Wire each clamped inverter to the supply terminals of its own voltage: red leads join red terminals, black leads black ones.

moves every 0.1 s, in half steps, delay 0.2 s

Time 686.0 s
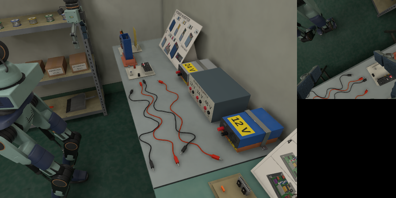C539 R399607512499600497503503600138e351491458

hold
B504499502
B513496509
B525492517
B538488525
B548485531
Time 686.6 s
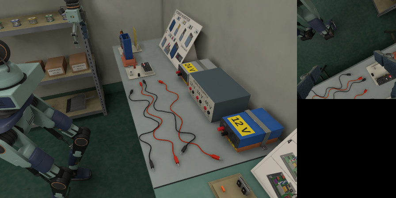C539 R401607512499600497502503600138e352491457

B554483536
B558482538
B559482539
B556483537
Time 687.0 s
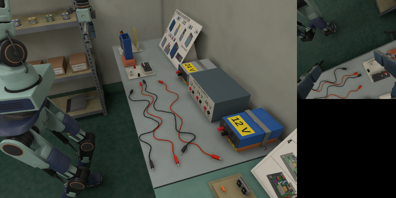C539 R415607513499600497492503600138e370491454

B551484534
B544486529
B533490523
B521494515
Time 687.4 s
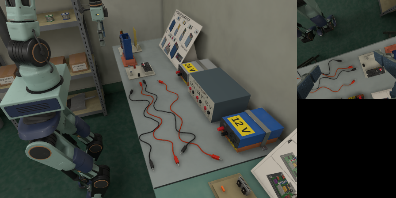C539 R430607515499600497481503598138e392491451

B509497506
hold
hold
hold
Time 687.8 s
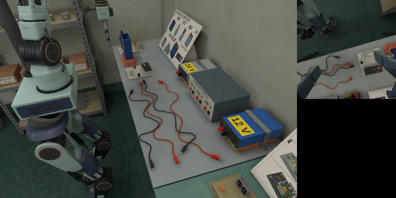C539 R435607516499600497477503597138e402491451

hold
hold
hold
R517514500500494500460
R537530501500484497460
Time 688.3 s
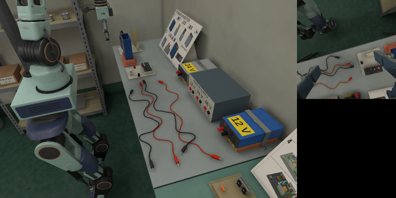C539 R434607516499600497477503597138e401491451

R548540502502474496460
R550540501502468496460
R546536499502464496460
R542534500504462495460
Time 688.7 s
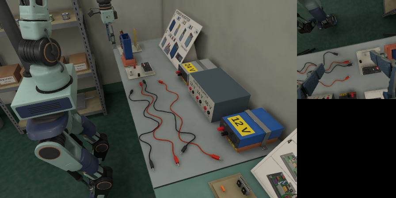C539 R441612516501600497466503594116e405493455

R539532499504462495460
R537530501505462497460
R537532501503462498463
R539532499503462498500
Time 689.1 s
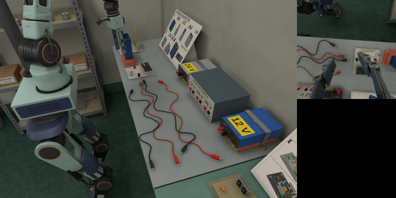C539 R451620516505600500441503581059e410495459

R540532501505462497500
R540530501505462497500
R540532498505462497500
R540532498505462497500
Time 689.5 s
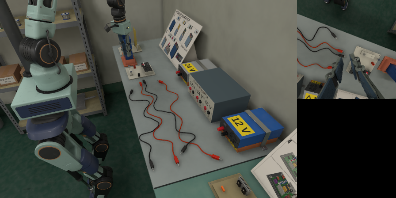C539 R459627517506600504420502560022e417498461

R539530499506462498500
R539532499506462498500
R542532500506462498500
R540530501504462499500
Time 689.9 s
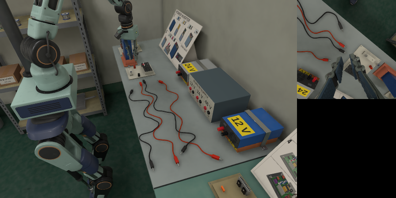C539 R468634517505599510406502535022e427502461

R540532501506462501500
R539534499506462501500
R540532498506462501500
R542530500506462501500
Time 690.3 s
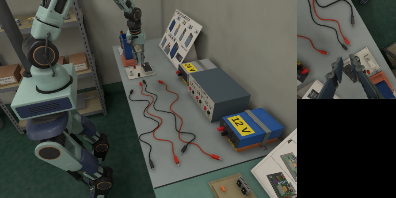C539 R477641517502599515400501506022e439508459

R542532500506462501500
R542534500506462501500
R540532501506462501500
R542532500506462501500
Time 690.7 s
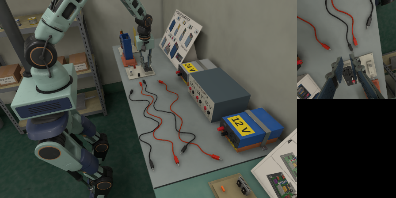C539 R486648517496598518403500477022e452517455

R542532500506462501500
R540532501504462502500
R541532503504462502500
R541532503504464502500
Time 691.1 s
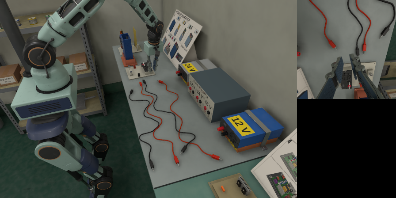C539 R495655517489598519413500450022e463528451

R540532501504472502500
R534528500501482502500
R520516501
R506506501502498499500
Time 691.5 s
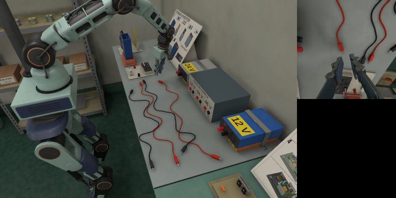C539 R504662517482597518429500430022e471543451

R500500500
hold
hold
hold
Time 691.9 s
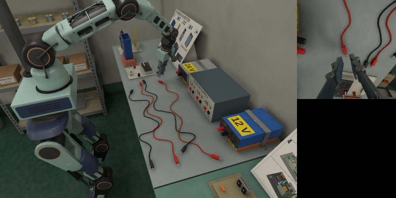C539 R507664518481597518432500427022e472547451

R501520502500500500508
R502542503
R501556502
R503554500
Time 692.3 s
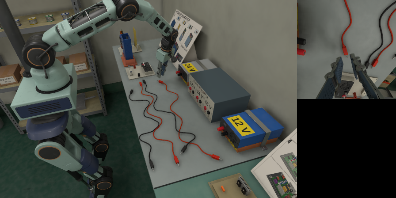C539 R507667518481597518432500427028e473547451

R503542500
R500528500
R500514500
R500504500
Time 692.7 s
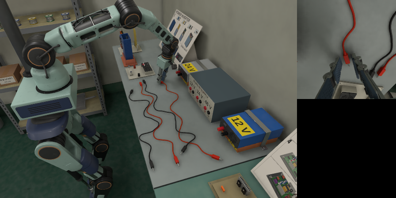C539 R507678518481597518432500427030e474556453

hold
hold
R500504500500500500490
R500504500500500500490
R500504500500500500490
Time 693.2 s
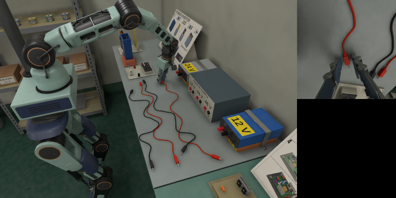C539 R507678518481597518432500427030e475557453

R500504500500500500480
hold
hold
hold
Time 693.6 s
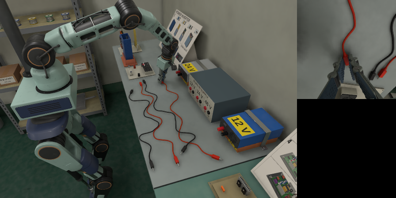C539 R507678518481597518432500427013e475557453

hold
R500498500
R501490502
R502476503500504500500
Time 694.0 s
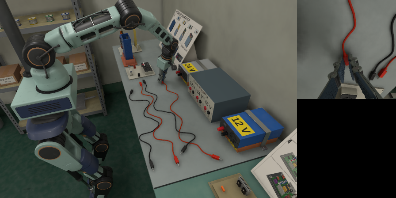C539 R507678518481597518432500427012e475557453

R503462505500508500500
R511454509500514500500
R522452517498524501500
R527462520498534501500
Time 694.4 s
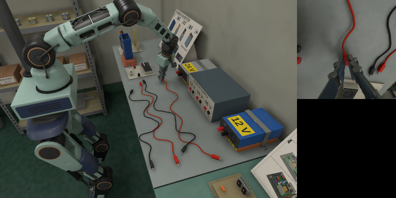C539 R508673519482597519429500430012e474553453

R524478517500538500500
R519492513502538499500
R510498507500538500500
R506500505500540500500
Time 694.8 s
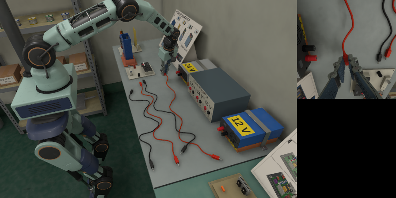C539 R513666523487597522413500450012e472549454

R502500503502538499500
R501500502500536500500
R501500502500538500500
R501500502499538498500
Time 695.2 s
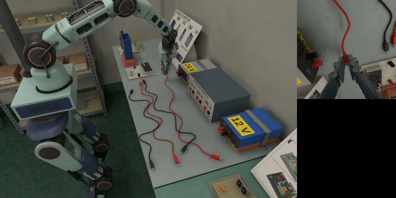C539 R514666524494597526403500478012e470545455

R501500502499538498500
R502500503500538500500
R501502502500538500500
R501500502500538500500
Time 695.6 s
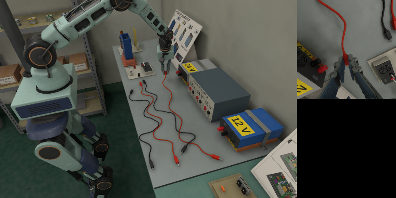C539 R515666524502597526400500507012e467541459

R501500504500538500500
R502500503500538500500
R502500503498538501500
R501500502497538500500
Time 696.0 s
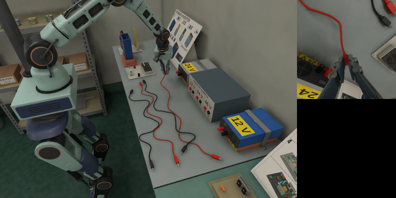C539 R515666525509597525406500535012e463538464

R502502503499538498500
R501500504500538500500
R502500503500538500500
R502500503499538498500
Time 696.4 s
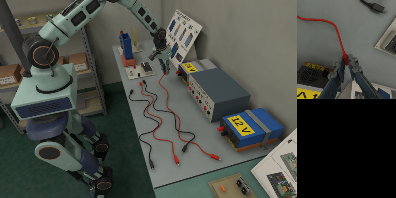C539 R515666525516597520421500561012e457536471

R501502502499540498500
R502502503500540500500
R502502503500538500500e467512540
R502500503500538500500
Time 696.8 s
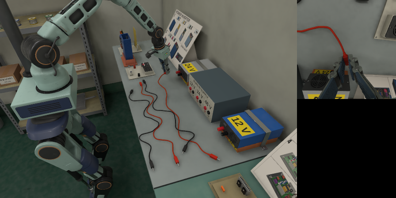C539 R516666526521597515442500581012e451536479

R502498506499536498500
R502500503499530498500
R502502503500522500500
R501502502500510500500
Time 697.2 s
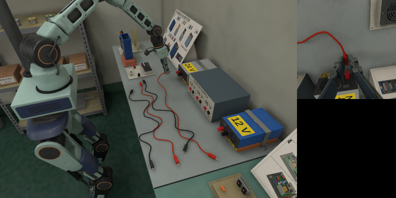C539 R516666527524597508467500594012e444539487

R501500502500504500500
hold
hold
hold
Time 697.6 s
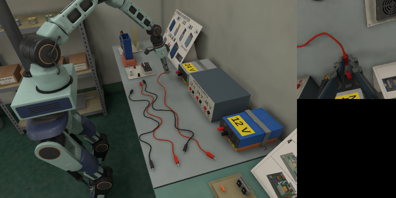C539 R516666527525597506474501597012e442541489

R512506496
R524510495
R527512496501500502500
R523508498
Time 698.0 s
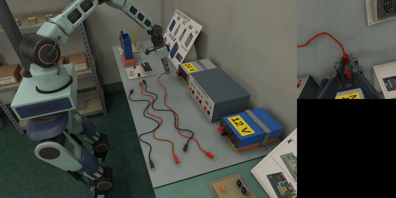C539 R518667527525597506474501597012e443542489

R519506499
R514502502
R512500504
R511500502
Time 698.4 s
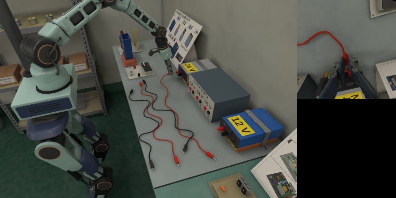C539 R523669527524597507474500597012e447546488

hold
R506500501
hold
hold
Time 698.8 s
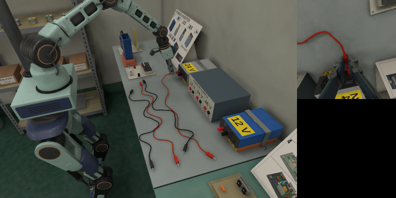C539 R524669527524597506474500597012e448547488

R512500504500500497500
R521502505
R523502505502500496500
R525502507501500494500
R533504508503500493500
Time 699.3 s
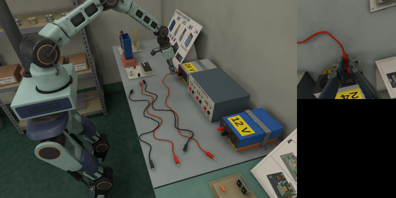C539 R526669528525597506474500597012e448548488

R533504508503500493500
R534504510505500489500
R533504508504500488500
R525504507503500490500
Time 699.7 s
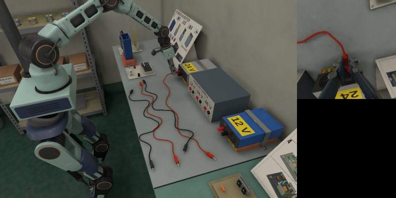C539 R527669528525597506474500597012e449550488

R515502504502500496500
R506502501500500500500
R497500500500500503500
R496500498
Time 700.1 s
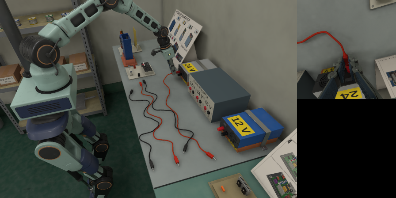C539 R527669528526596507474500597012e448549488

hold
hold
R499500498498500501510
hold
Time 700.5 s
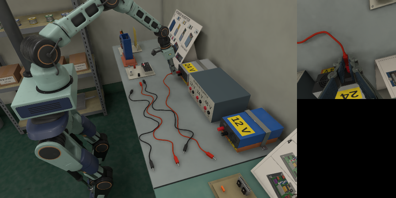C539 R527669528525597507474500597012e449549488

hold
R499500498
R497494500
R496486501
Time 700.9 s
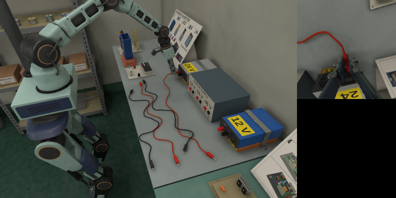C539 R527669528525597506474500597016e449549488

R489474498500498500500
R479464495500496500500
R465462495501484502500
R454468494500472500500
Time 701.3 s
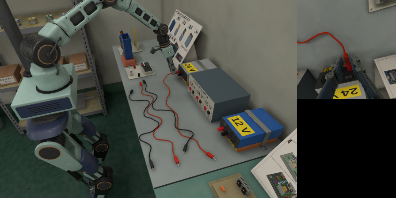C539 R525665527525597507473500596022e448546487

R455482492500466500500
R462494495498464501500
R467500494498462501500
R467500494501462502500
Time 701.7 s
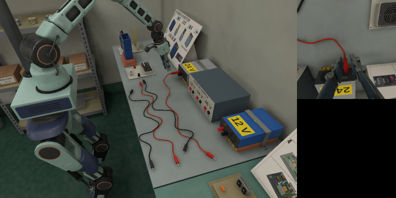C539 R516659526523597512453500588022e445534483

R467500494501462502500
R469500495500462500500
R468502496500462500500
R468500496500462503500
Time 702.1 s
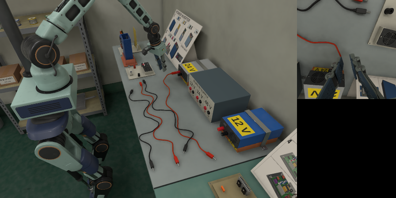C539 R509659525519597518430500571022e447528476

R468500496500462503500
R468500496500460500500
R468500496500462500500
R468500496501462502500
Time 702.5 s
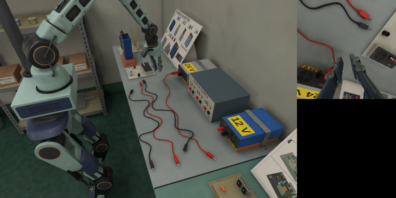C539 R501659524512597522412500547022e451526469

R468504496501462502500
R469504495500462500500
R468506496498462501500
R468506496500462500500
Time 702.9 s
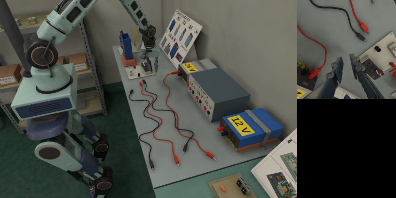C539 R495659523506597526402500520022e454524462

R469508498501462502500
R469508498501462502500
R470510496500462500500
R469512495500462500500
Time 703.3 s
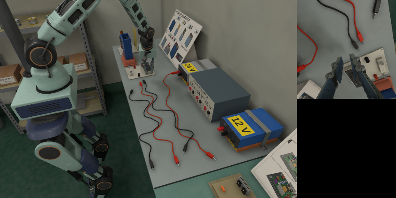C539 R488661522498597526400500491022e458525458

R470512496500470500500
R472510498500478500500
R482506498
hold
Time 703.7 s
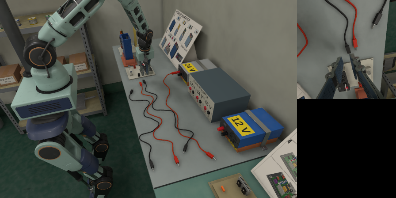C539 R481663521492597525406501466022e461527455

R500500500500500503500
hold
R500500500500500500500
hold
